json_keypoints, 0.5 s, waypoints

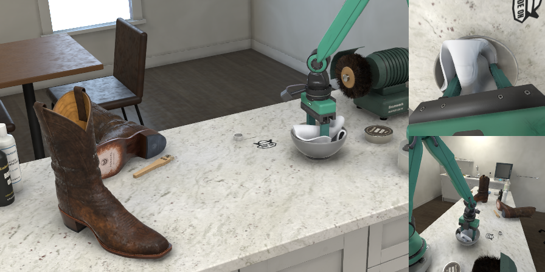R 294 4 956, 0 0 -100, 61 -79 0, 61. Camera 6 1602 1698, 33 -85 -41, -94 -33 -5
{"arm": {"points": [294.6, 4.1, 1076.4, 269.7, 35.9, 956.4, 319.2, -27.7, 956.4]}}

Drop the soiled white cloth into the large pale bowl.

{"arm": {"points": [294.5, 4.2, 1099.9, 269.7, 36.0, 979.9, 319.1, -27.7, 979.9]}}
